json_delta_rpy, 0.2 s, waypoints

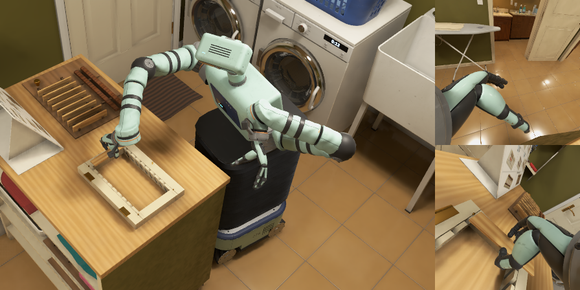R 632 -46 56, 0 0 -100, 21 -98 0, 16, tips 14 19 90, 14 59 91, 5 37 55. L 370 398 255, 72 2 -69, 26 -93 25, 81, tips 13 10 103, 18 -89 104, 3 -89 105. Base. Camera 1101 1128 1505, -43 -52 -74, -83 55 10

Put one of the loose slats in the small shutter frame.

{"right": {"position": {"x": -3.1, "y": 29.8, "z": -6.6}, "rotation": {"roll": 0.1, "pitch": -0.2, "yaw": 0.1}, "grip": 0.02, "thumb": {"thumb_x": -0.1, "thumb_y": 2.5, "thumb_z": -0.9}, "index": {"index_x": 0.1, "index_y": -4.3, "index_z": -1.4}, "middle": {"middle_x": 0.0, "middle_y": 0.0, "middle_z": -0.1}}, "left": {"position": {"x": 0.2, "y": 0.3, "z": -0.3}, "rotation": {"roll": -0.1, "pitch": 0.0, "yaw": 0.0}}, "base": {"forward": 0.0, "left": 0.2, "turn_left": 0.0}}
